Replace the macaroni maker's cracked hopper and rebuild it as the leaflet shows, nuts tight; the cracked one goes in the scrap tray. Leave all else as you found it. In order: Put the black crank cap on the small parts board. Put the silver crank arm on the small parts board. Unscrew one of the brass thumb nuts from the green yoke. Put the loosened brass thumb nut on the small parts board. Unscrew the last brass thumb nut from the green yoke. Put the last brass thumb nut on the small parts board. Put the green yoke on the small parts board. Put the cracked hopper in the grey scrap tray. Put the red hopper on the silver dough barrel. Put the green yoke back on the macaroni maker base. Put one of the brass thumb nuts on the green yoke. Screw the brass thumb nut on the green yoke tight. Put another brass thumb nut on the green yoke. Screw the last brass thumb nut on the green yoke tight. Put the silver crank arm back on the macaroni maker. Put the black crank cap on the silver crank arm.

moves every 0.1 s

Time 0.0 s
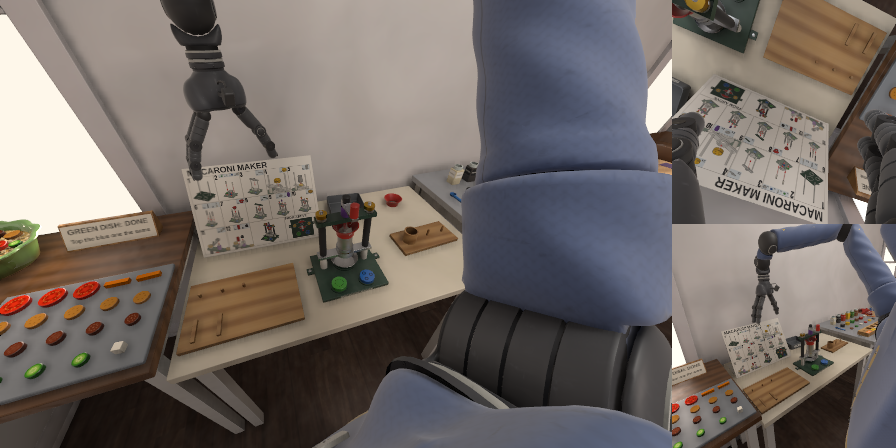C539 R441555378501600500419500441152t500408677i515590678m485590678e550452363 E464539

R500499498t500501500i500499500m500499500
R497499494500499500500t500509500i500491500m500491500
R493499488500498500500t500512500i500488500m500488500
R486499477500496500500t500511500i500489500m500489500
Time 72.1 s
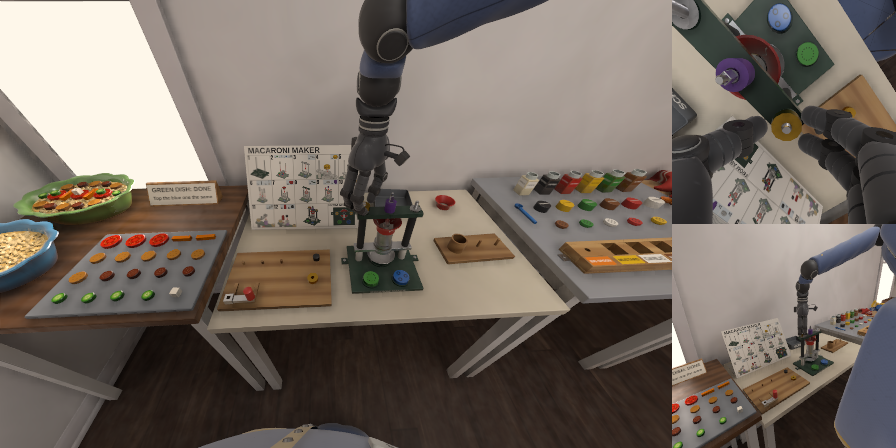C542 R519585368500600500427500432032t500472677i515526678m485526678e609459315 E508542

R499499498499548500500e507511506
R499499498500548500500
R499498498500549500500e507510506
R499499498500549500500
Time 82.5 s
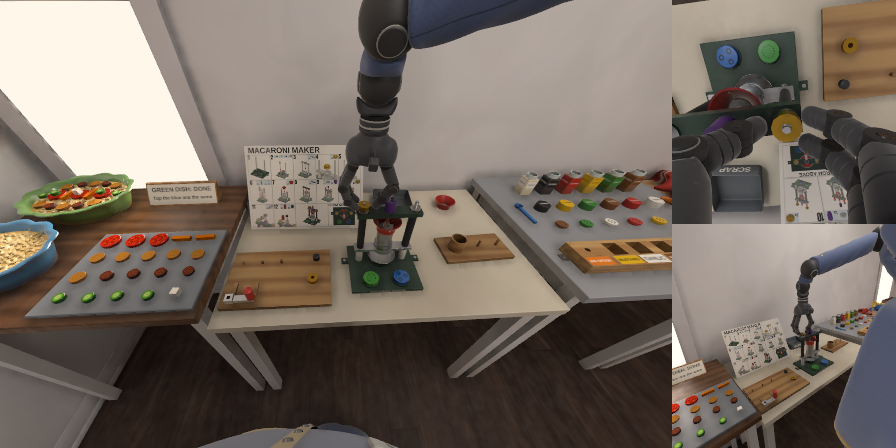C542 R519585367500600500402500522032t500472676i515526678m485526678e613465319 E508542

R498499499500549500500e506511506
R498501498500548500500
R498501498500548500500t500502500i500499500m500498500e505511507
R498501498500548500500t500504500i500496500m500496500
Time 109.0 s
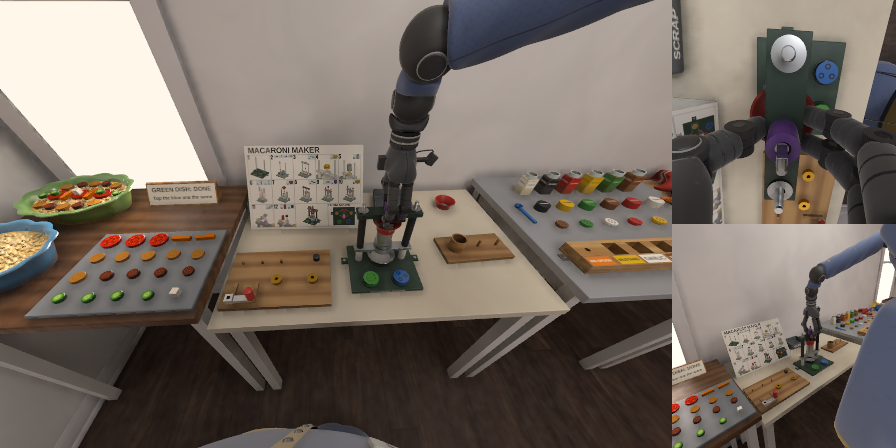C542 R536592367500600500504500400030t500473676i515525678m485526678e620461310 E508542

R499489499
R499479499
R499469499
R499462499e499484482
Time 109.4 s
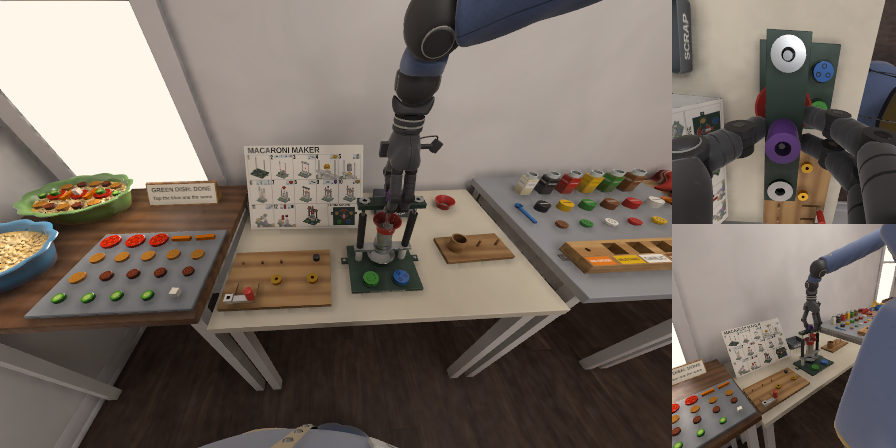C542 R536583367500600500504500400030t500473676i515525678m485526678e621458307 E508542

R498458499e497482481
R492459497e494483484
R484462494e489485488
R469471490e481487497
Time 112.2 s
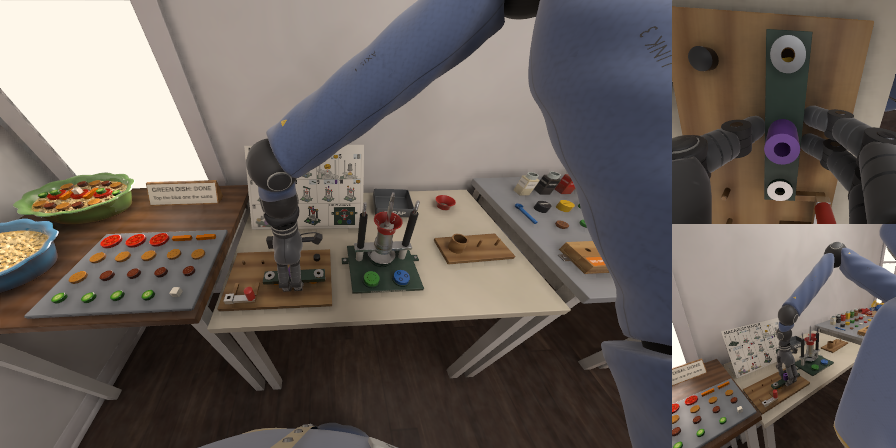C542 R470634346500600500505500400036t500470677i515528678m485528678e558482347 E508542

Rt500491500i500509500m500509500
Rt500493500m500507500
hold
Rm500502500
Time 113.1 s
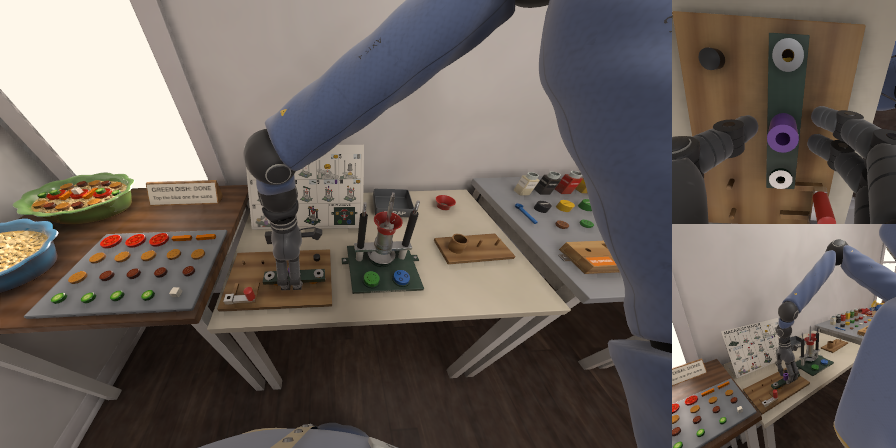C542 R470628345500600500504500400051t500462677i515537678m485536678e560480345 E508542

R501452500t500496500i500504500m500504500e515471480
R507443502t500487500i500512500m500513500e522465475
R514440504t500479500i500520500m500521500e529465472
R523442508t500482500i500518500e536469471
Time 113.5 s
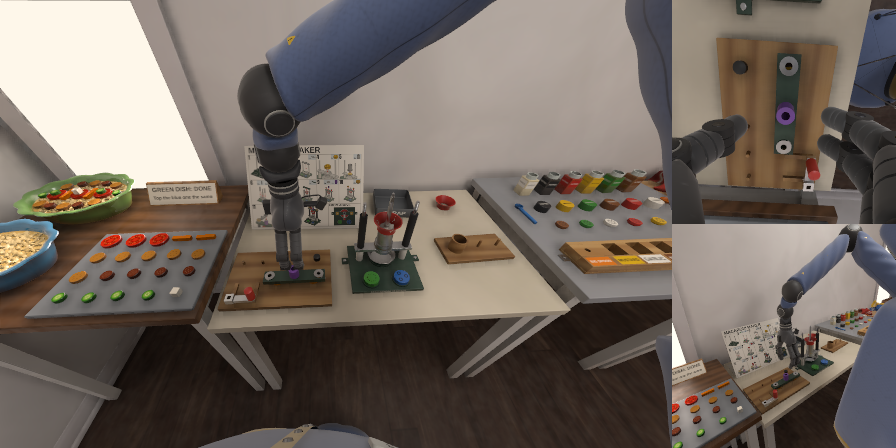C542 R475604347500600501505501400080t500448677i515550678m485550678e569465334 E508542

R531446511e540473470
R537450513m500505500e543476470
R541453514e542479470
R544458515e541483469
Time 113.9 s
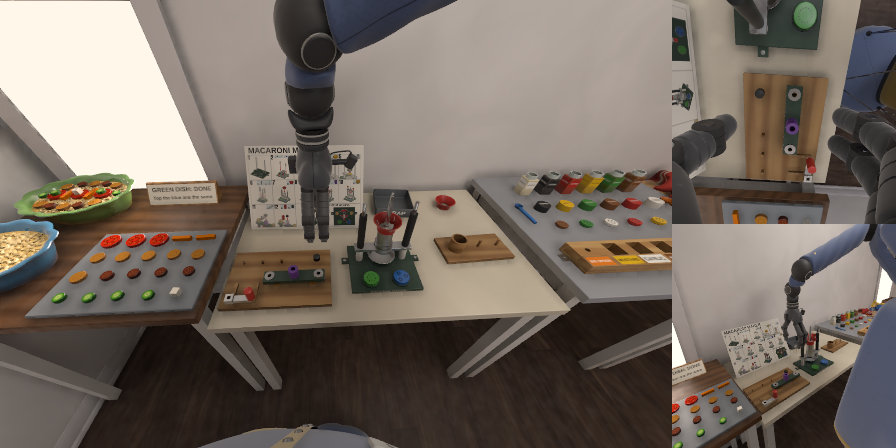C542 R491583353499600500504500400094t500441677i515557678m485558678e587455321 E508542

R547461516e540486469
R549465517e539489470
R552468518e536491472
R554475519e534495474
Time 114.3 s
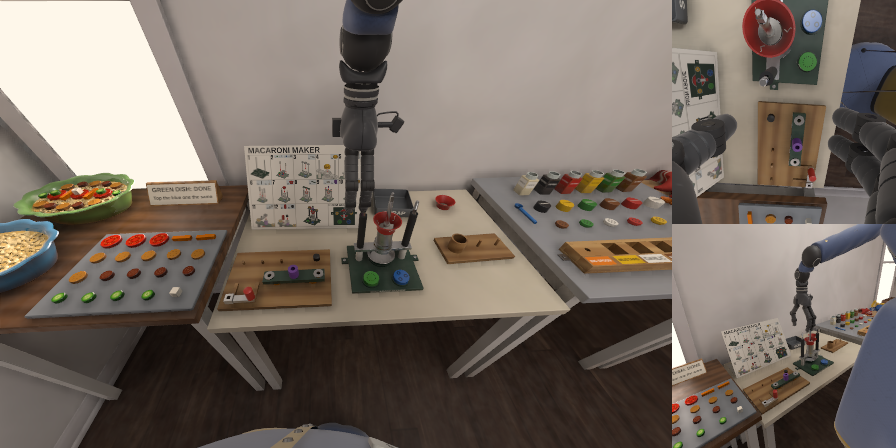C542 R513569361499600500504500400094t500441677i515558678m485558678e604449307 E508542

R555484519e532499478
R550499517e528505487
R542514515e523510497
R528533511e516517510
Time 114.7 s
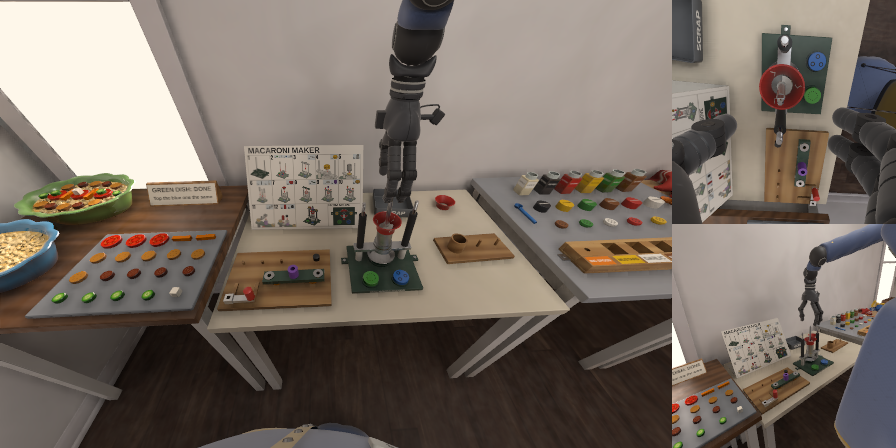C542 R533571367499600500504500400094t500441677i515558678m485558678e617451301 E508542

R514547506e510522520
R505554502e505525526
R500552499e503525526
R499541498e502521521
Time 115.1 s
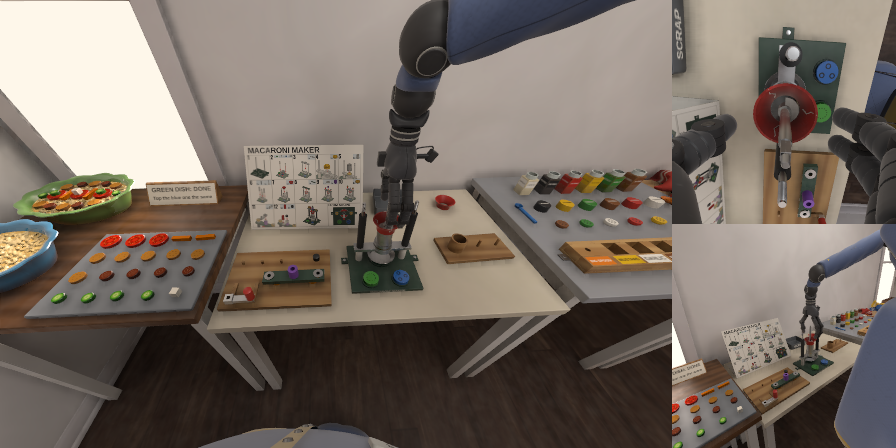C542 R536593368500600499504499400094t500441677i515558678m485558678e619460310 E508542

R499528498t500505500i500496500m500496500
R499517499t500512500i500488500m500488500
R499511499t500512500
R499505499t500511500i500488500m500488500
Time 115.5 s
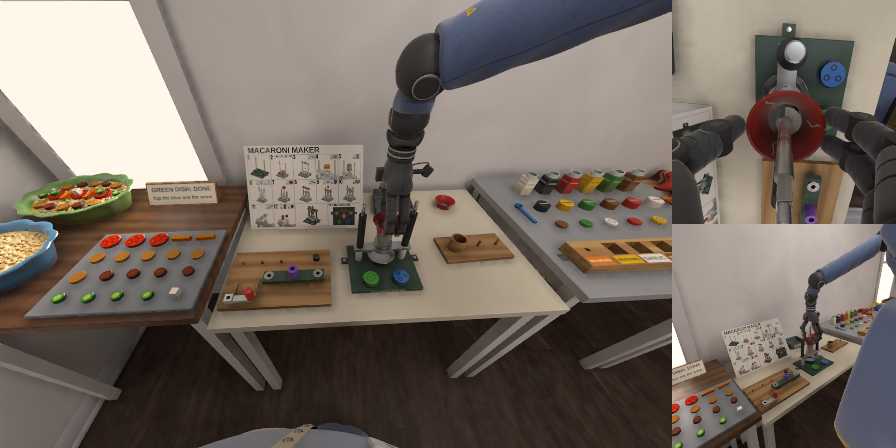C542 R536601368500600500504500400075t500451677i515548678m485548678e620465315 E508542

Rt500501500i500499500m500499500
Rt500502500i500499500m500499500
Rt500506499i500497499m500497499
Rt500508498i500495499m500495499
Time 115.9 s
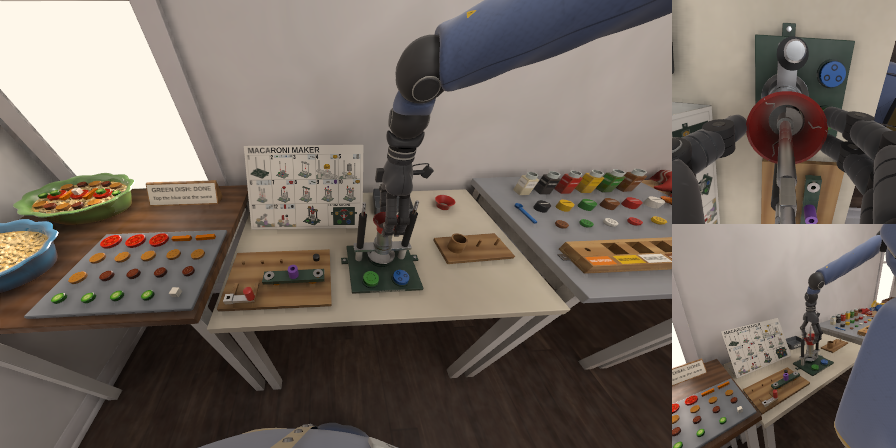C542 R536601368500600500504500400071t500453677i515546678m485547678e620466315 E508542

Rt500507499
Rt500510499i500492500m500492500
hold
Ri500492499m500492499
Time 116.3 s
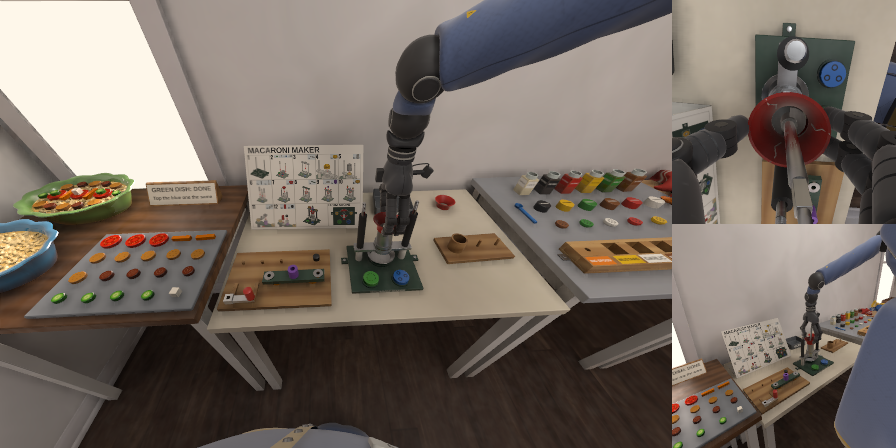C542 R536601368500600500504500400066t500455676i515544678m485544678e620466315 E508542

Rt500509499i500492499m500492499
Rt500510499i500492499m500492499
hold
R499497499
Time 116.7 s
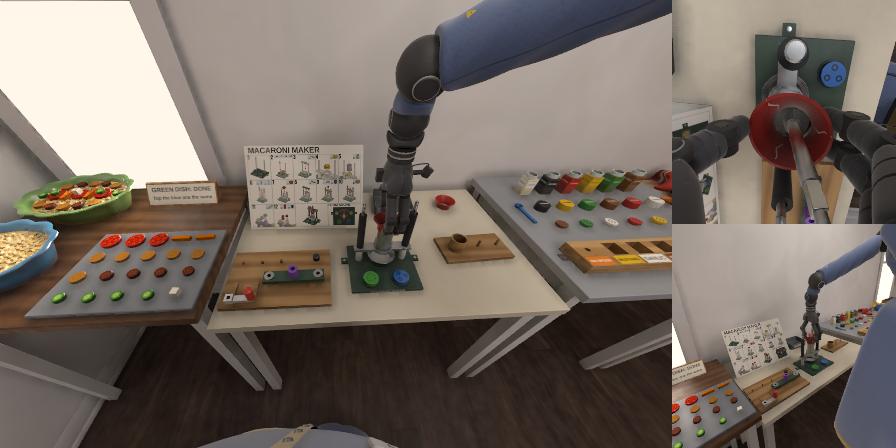C542 R536601368500600500504500400064t500456676i515543678m485543678e620466315 E508542

R499491499
R498483499
R498473499e500488488
R499462499e500483482
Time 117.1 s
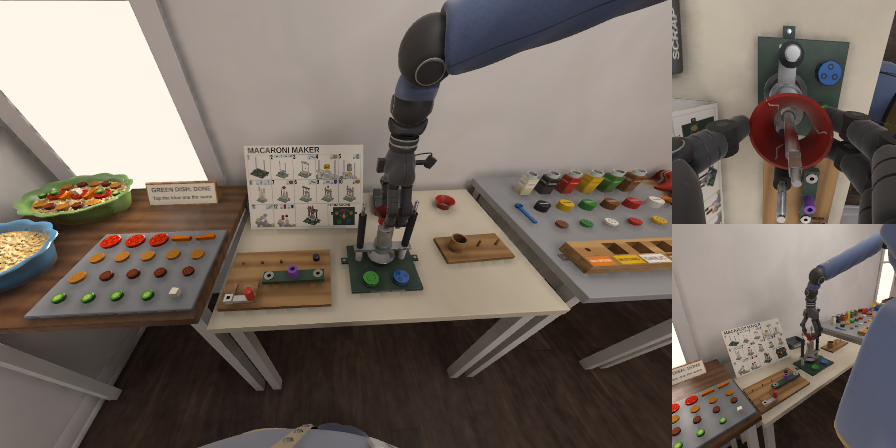C542 R536592368500600500504500400064t500456677i515543678m485543678e620462311 E508542

R499450499e500479477
R499443499e498477474
R499442500500501500500e496477474
R500449504500504500500e494481480
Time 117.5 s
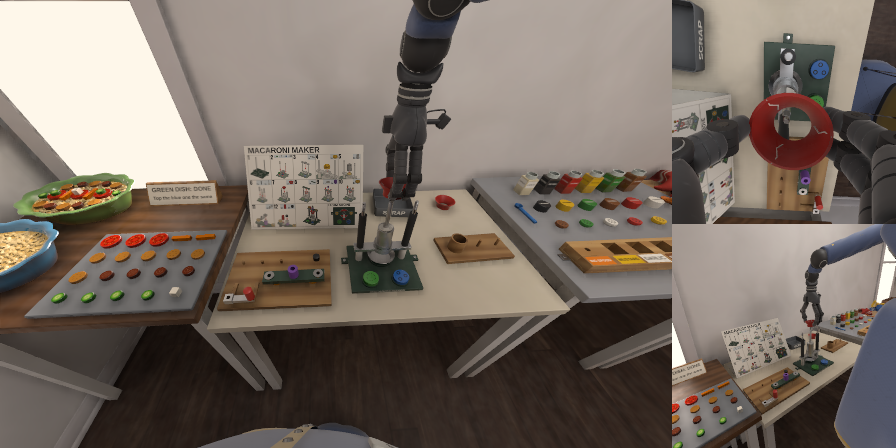C542 R536569369499600500503500400064t500456677i515543678m485543678e619452300 E508542

R503462514500507499500
R507479526499509499500
R512497540499511500500
R515511549500513500500e491514525
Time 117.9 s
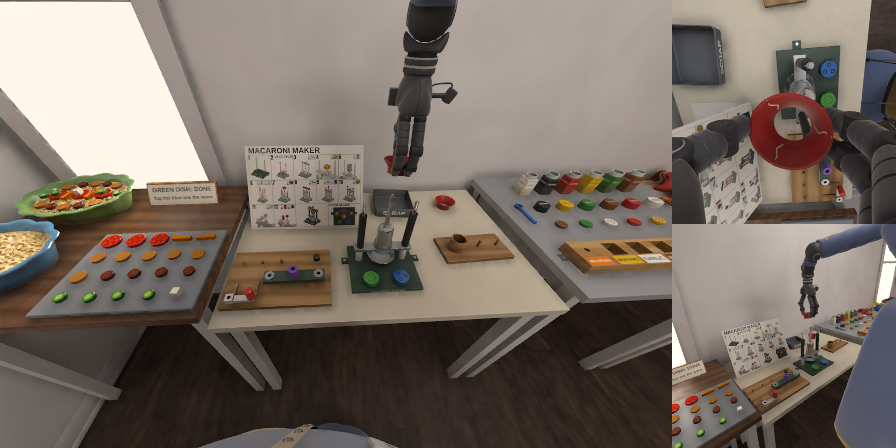C542 R541563382499600499488499401064t500456677i515543678m485543678e616450301 E508542

R517521552501515499500e490518529
R516527550501515499500e491523533
R515532549501515500500e493527535
R515535548501515500500e493529535
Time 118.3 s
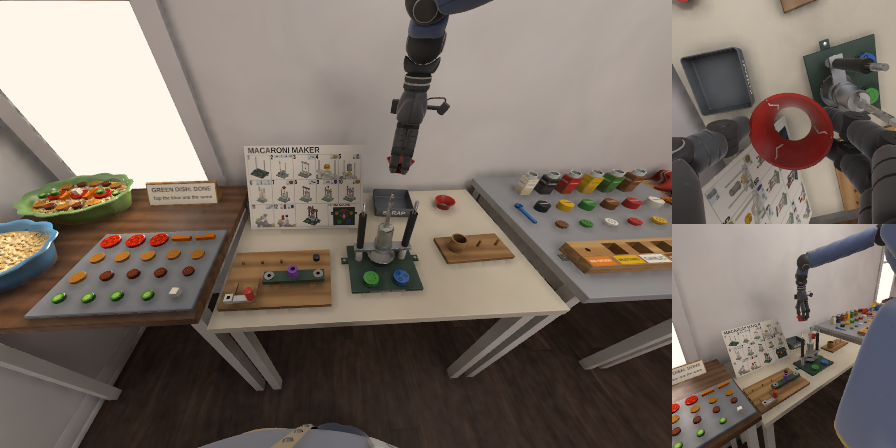C542 R548575403499600498467498406064t500456677i515543678m485543678e612459314 E508542

R515538546502516499500
R514540544502516499500
R513542543502515499500
R513544541501515500500
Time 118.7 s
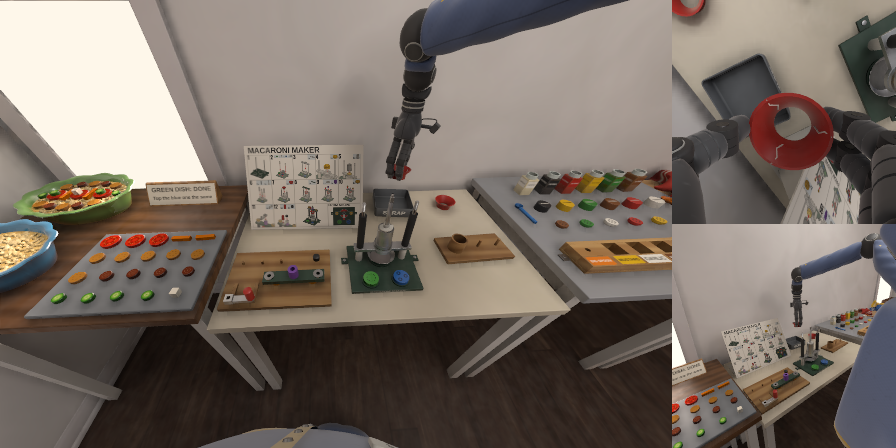C542 R554593422500600499446499416064t500456677i515543678m485543678e608473328 E508542

R512547538501515500500e491539531
R511550535502515499500
R509552531502515499500
R507553524502514500500e501550527
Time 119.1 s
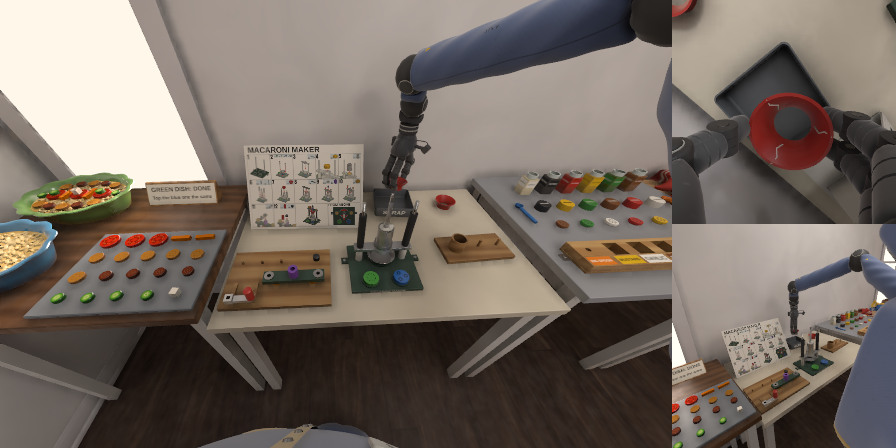C542 R559614437500600499429499430064t500456677i515543678m485543678e605489340 E508542

R504553514501511500500e509553522
R501546506501508500500e513552517
R499534501e511541512
R499522499
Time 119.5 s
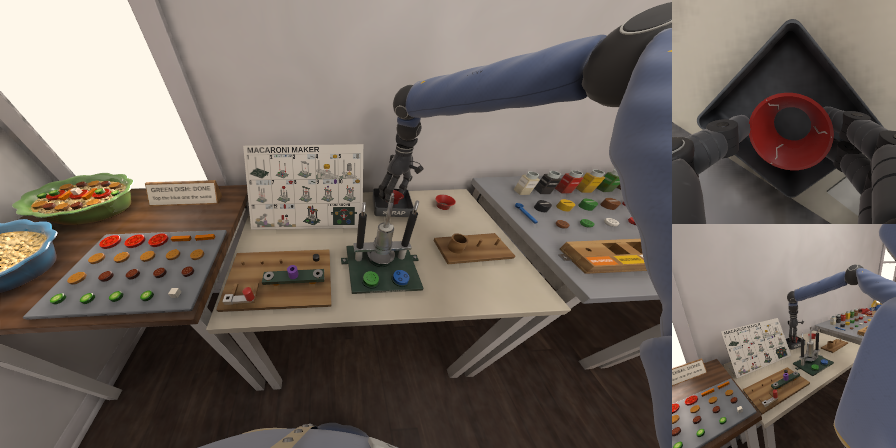C542 R560632439500600499423499437064t500456677i515543678m485543678e609508347 E508542

R499513498
R498508499t500505500i500496500m500496500
Rt500501500i500499500m500499500
R499500499t500499500i500501500m500501500
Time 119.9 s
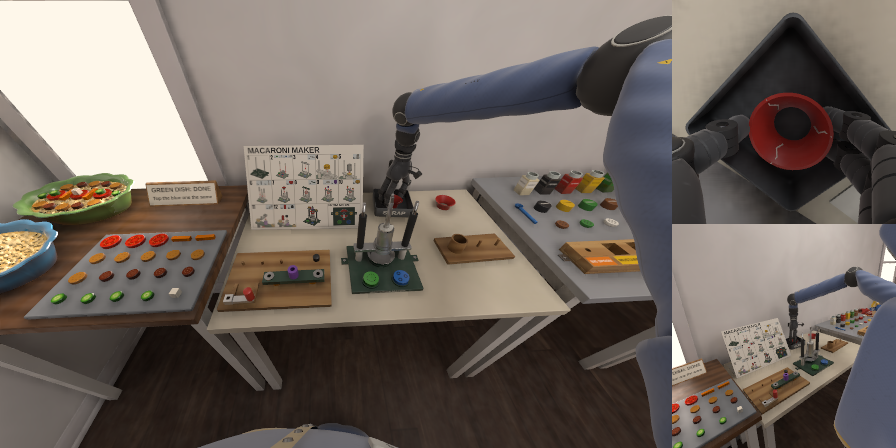C542 R560636440500600500423500436066t500455677i515543678m485544678e609511348 E508542

Rt500497500i500503500m500503500
Rt500496500i500504500m500504500
Rt500493500i500507500m500507500
Rt500492500i500508500m500508500
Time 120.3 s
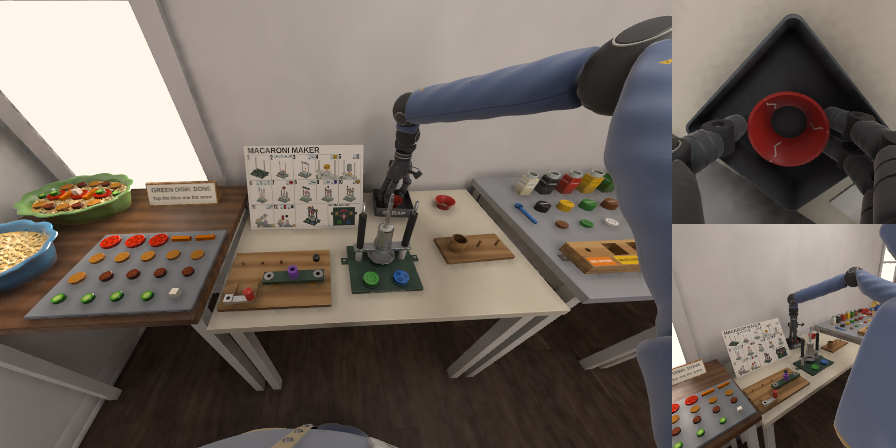C542 R560636440500600500423500436076t500450677i515548678m485549678e610511348 E508542

Rm500506500
hold
hold
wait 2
R499489499
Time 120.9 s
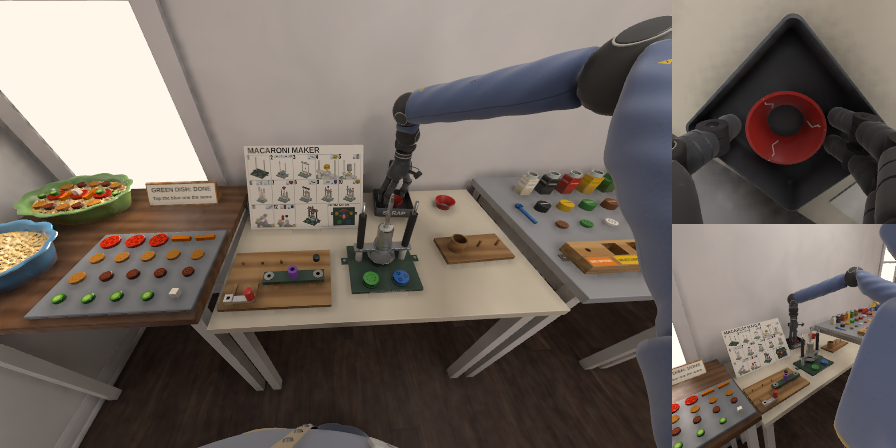C542 R560636440500600500423500436085t500445677i515553678m485553678e610511348 E508542

R499479499t500496500i500505500m500504500
R502470499500499500500t500495500i500506500m500505500
R507468499500497500500i500505500m500505500
R523472499500493499500
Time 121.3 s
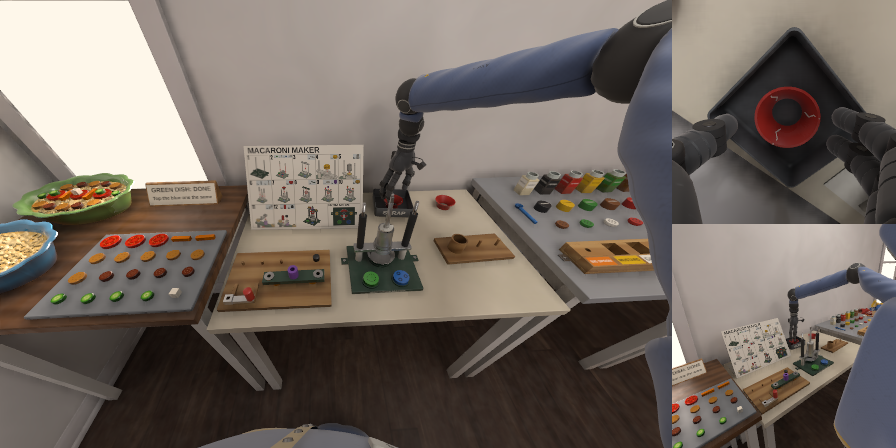C542 R561625440499600500424500435094t500441677i515558678m485557678e611506345 E508542

R540479499500491499500
R554485499500489500500e520491486
R561491499500488500500e521493486
R563495499500487500500e526506488
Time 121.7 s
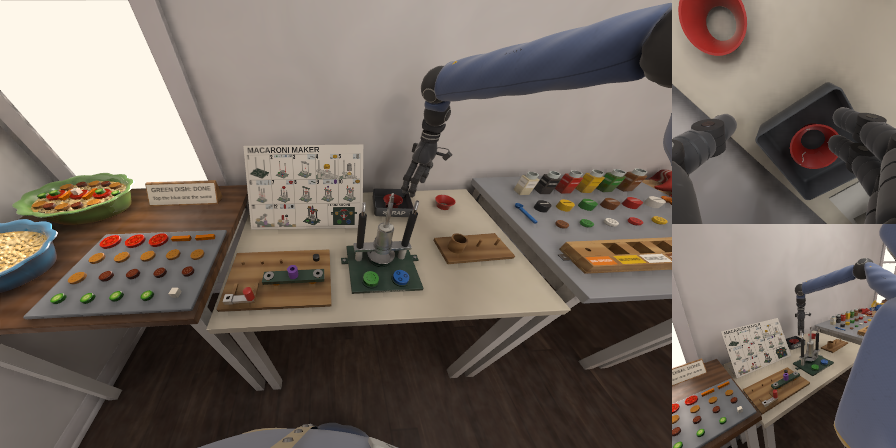C542 R583619439500600500435500424095t500441677i515558678m485558678e619500339 E508542

R562499499500487499500e527513490
R559503499500489499500
R550503499500490499500
R536504499500492499500e512512497
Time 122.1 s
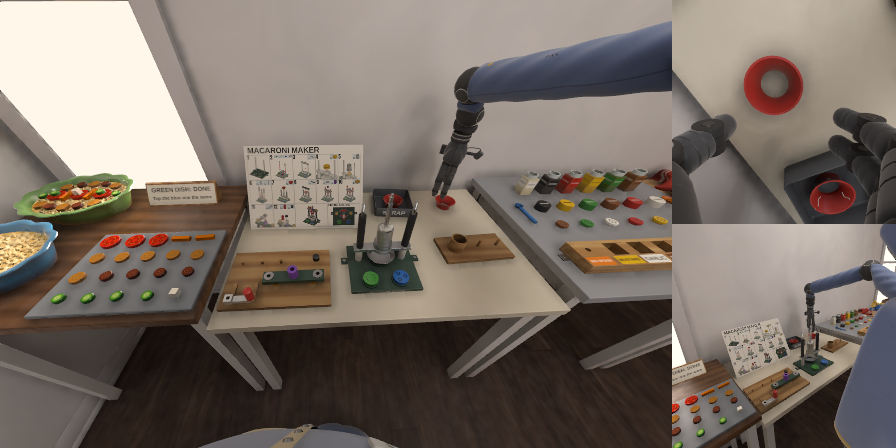C542 R607620439499600500450499414095t500441677i515558678m485558678e629503334 E508542

R522504499501495499500e510515500
R510503499e505514503
hold
hold
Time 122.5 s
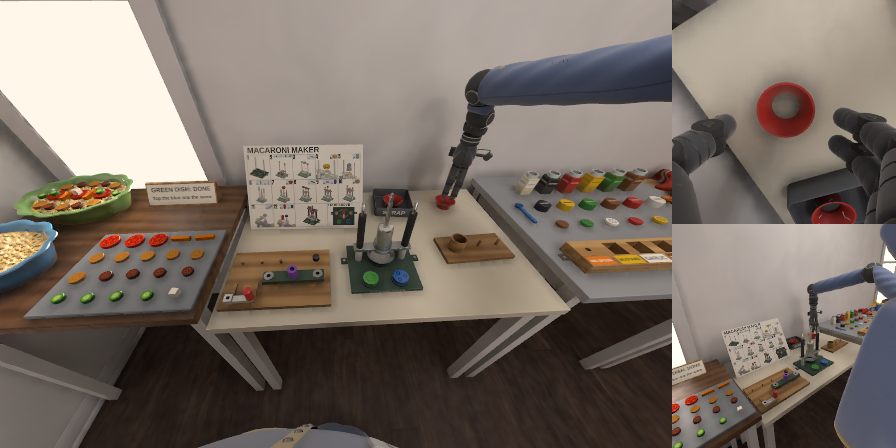C542 R614621439500600500454500411095t500441677i515558678m485558678e633507333 E508542

hold
R499498499500500500500
hold
R499502499
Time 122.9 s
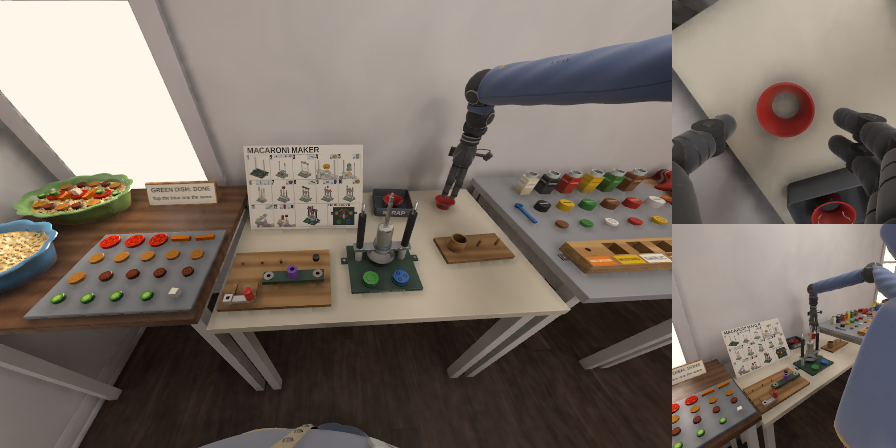C542 R614621439500600500454500411095t500441677i515558678m485558678e633506333 E508542

R498509499
R498517499
R498524499
R499524500
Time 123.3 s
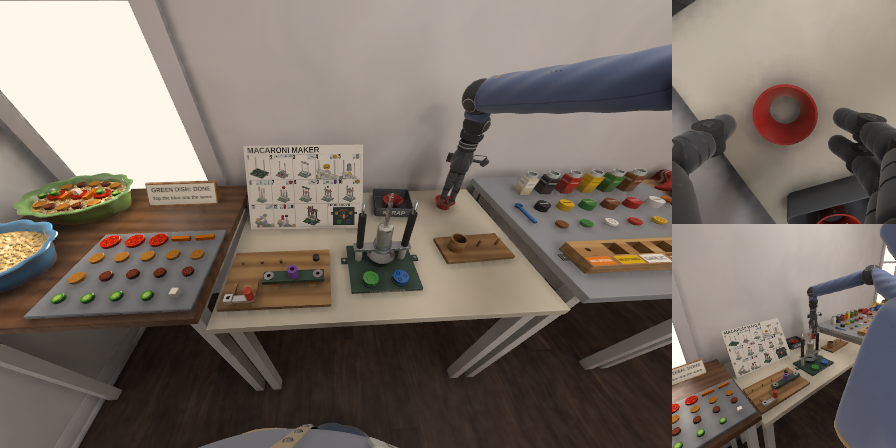C542 R614629439500600500454500411095t500441677i515558678m485558678e633511334 E508542

R499518500
R499512499t500509500i500492500m500492500
R499508499t500513500i500488500m500488500
R499505499i500488500m500488500
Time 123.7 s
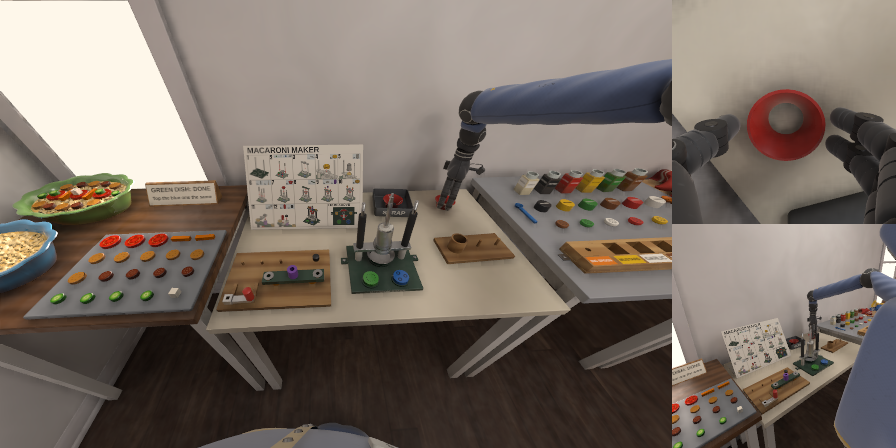C542 R614635439500600500454500411083t500447677i515553678m485553678e634515335 E508542

Rt500505500i500495500m500495500
Rt500502500i500498500m500498500
Rt500505499i500496499m500496499
Rt500508498i500494499m500494499
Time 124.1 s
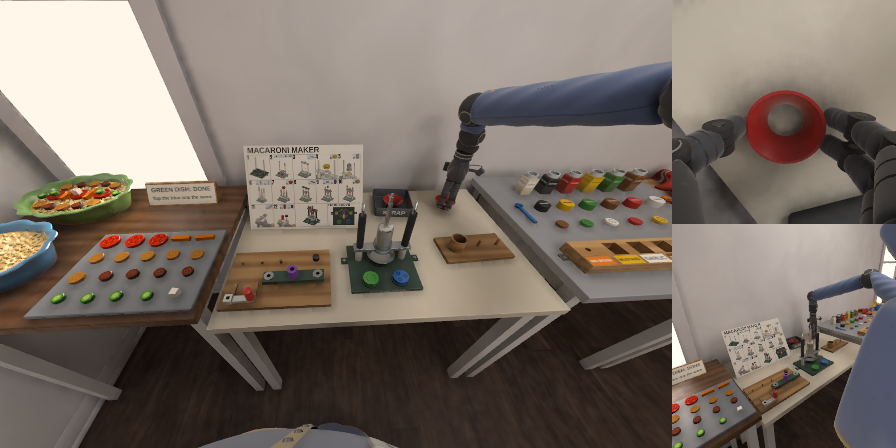C542 R614636439500600500454500411073t500452677i515548678m485548678e634515335 E508542

Rt500508499
Rt500509499i500492500m500492500
Ri500492500m500492500
Rt500508499m500492499
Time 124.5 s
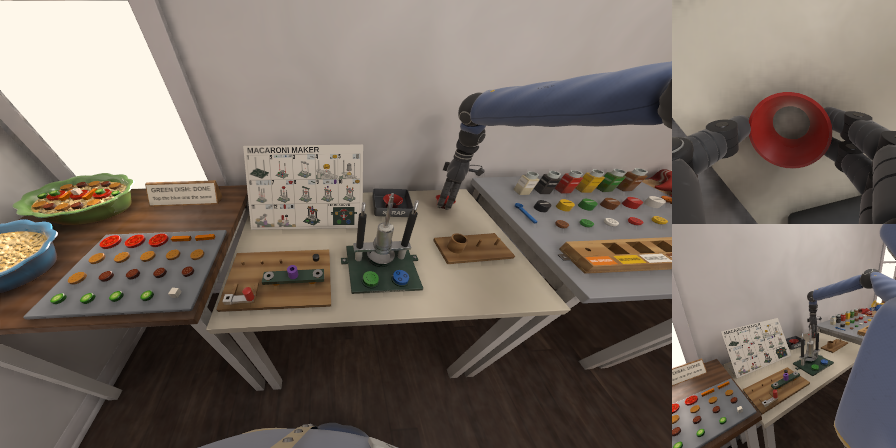C542 R614636439500600500454500411065t500456676i515544678m485544678e634515335 E508542

Rt500509499i500492499m500492499
R499497499
R499491499i500493499
R498482498
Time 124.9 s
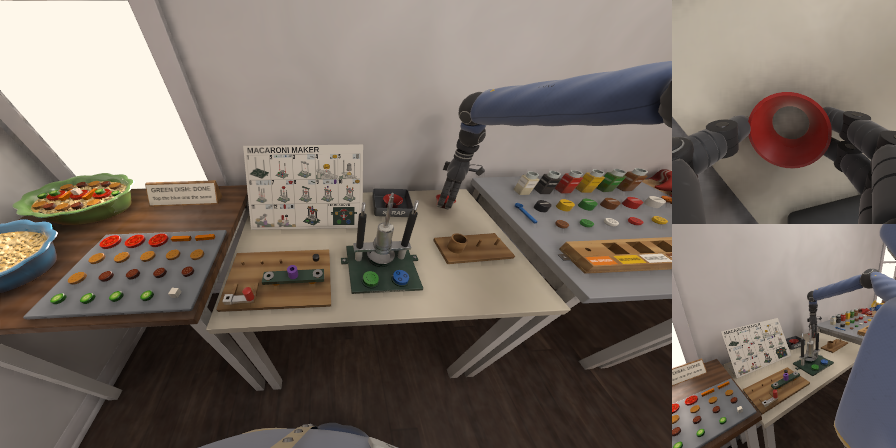C542 R614635439500600500454500411065t500456676i515543678m485543678e634515335 E508542

R494468494500498500500
R488457489500495500500e497476493
R479451482500494500500e498469489
R472450475499493500500
